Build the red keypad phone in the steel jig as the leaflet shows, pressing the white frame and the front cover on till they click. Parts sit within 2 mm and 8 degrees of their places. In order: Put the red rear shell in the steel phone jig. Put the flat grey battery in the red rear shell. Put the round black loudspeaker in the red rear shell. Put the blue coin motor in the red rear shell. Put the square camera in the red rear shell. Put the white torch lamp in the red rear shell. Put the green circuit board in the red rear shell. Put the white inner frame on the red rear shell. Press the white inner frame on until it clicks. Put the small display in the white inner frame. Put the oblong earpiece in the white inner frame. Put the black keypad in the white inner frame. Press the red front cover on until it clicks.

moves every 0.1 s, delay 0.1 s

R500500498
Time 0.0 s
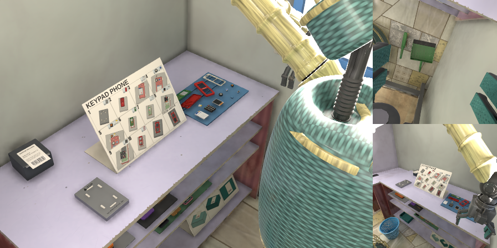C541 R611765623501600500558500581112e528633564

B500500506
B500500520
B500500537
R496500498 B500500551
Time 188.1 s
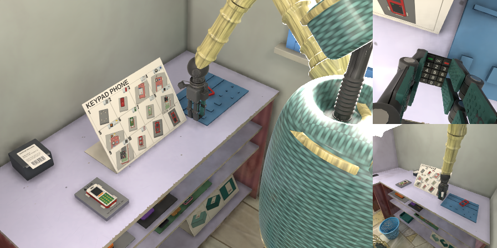C541 R509803610501600500564499577033e555636587

R468500455e482504492
R468499456e482503490
R468500457
R468501456
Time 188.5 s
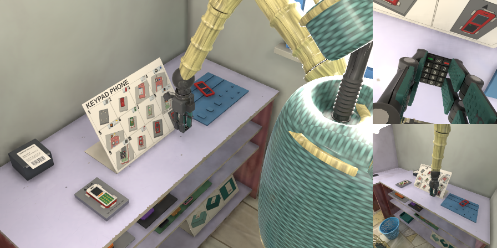C541 R495803591501600500564499577033e539635576

R468500455
R468500455
R468500455e484504486
R468500455
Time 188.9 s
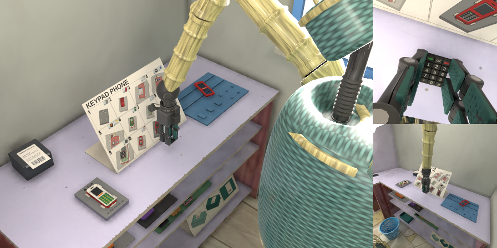C541 R481803572501600500564499577033e526635562

R469500457
R469500457
R469500456
R470499456e485506483
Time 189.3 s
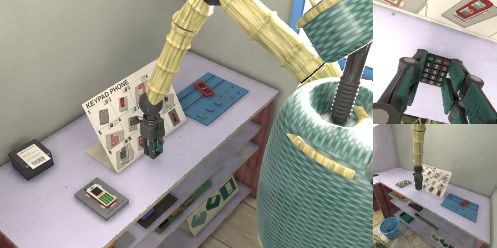C541 R466804553501600500564499577033e515636549

R471498456
R473498457499501501500
R475497457
R474497456
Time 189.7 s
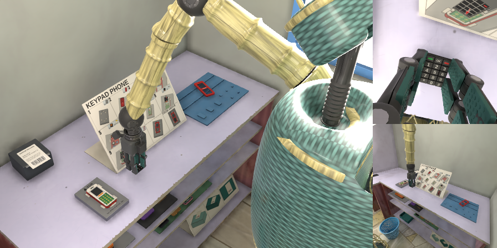C541 R452804534501600500565499576033e507637537

R471498454e481517479
R468500453e481520481
R471502461
R476502468
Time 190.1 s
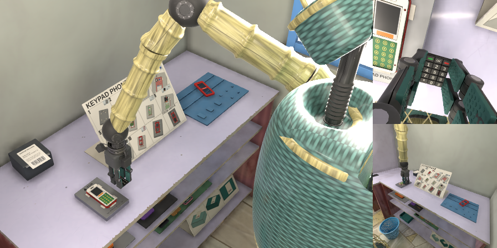C541 R439803515501600500565499576033e500641525

R482500475
R487500479
R491504484
R494507489
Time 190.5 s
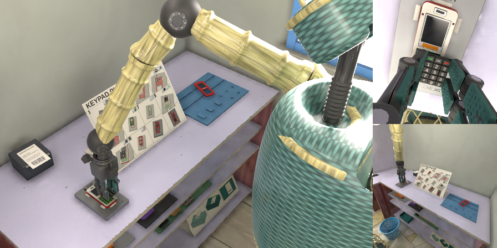C541 R431804505501600500565500576033e497643519

R498508494
R499507498
hold
hold
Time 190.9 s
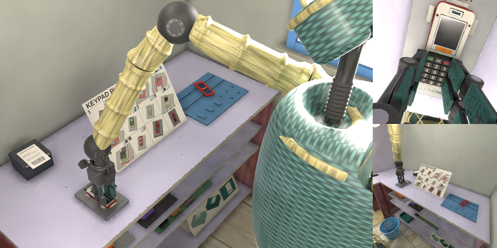C541 R430807503501600500565500576033e495646518

hold
hold
hold
hold
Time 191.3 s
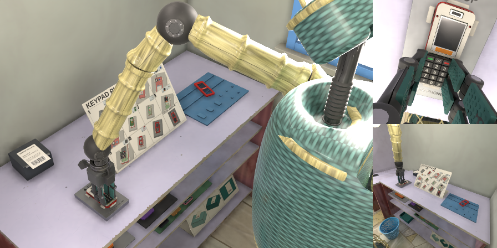C541 R430807503501600500565500576033e495646518

R502501500
hold
hold
hold
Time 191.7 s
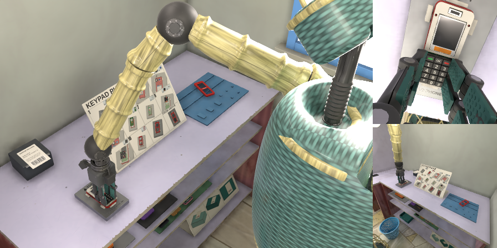C541 R430807504501600500565500576033e496646518

R501500499
R501501500
R501502500
R501502499
hold
R501501499
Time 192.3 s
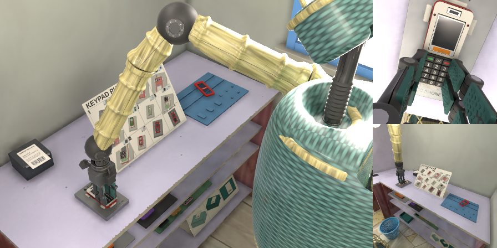C541 R431807504501600500565500576033e495646518

hold
hold
R500500499500500500510
R500500499500500500505
hold
